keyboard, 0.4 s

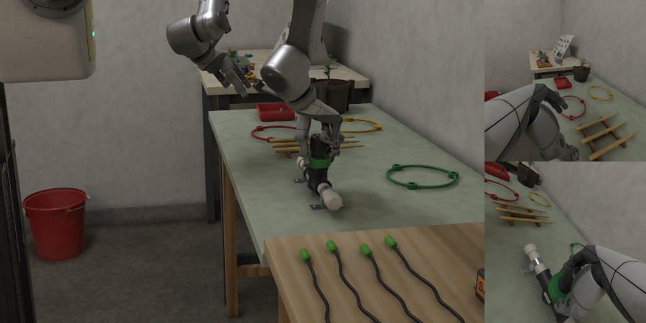R 155 417 1343, 1 100 0, 79 0 61, 47, tips 13 19 134, 27 82 135, 7 83 135, -11 47 60. L -1 322 1640, 61 79 2, 3 0 -100, 74, tips 11 -6 134, 26 -96 135, 7 -96 135, -11 -43 71. Camera 500, -1 30 95, 100 2 0

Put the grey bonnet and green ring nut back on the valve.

R> a1 f1 s1 x15
